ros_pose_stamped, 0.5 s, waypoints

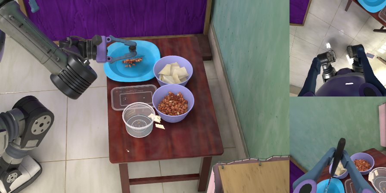R 405 -453 269, 69 -72 -5, -58 -52 -63, 13. L 307 -27 314, 0 0 -100, 0 -100 0, 100. Camera -345 -1166 1271, 48 42 -77, 65 -76 -2
right_pose: {position: {x: 0.4052, y: -0.4530, z: 0.2690}, orientation: {x: 0.534, y: -0.490, z: 0.688, w: 0.044}}
right_gripper: {position: 0.0131}
left_pose: {position: {x: 0.3070, y: -0.0270, z: 0.3140}, orientation: {x: 1.000, y: 0.000, z: 0.000, w: 0.000}}
left_gripper: {position: 0.1000}

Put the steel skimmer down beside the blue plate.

right_pose: {position: {x: 0.3948, y: -0.4628, z: 0.2220}, orientation: {x: 0.453, y: -0.583, z: 0.670, w: -0.072}}
right_gripper: {position: 0.0003}
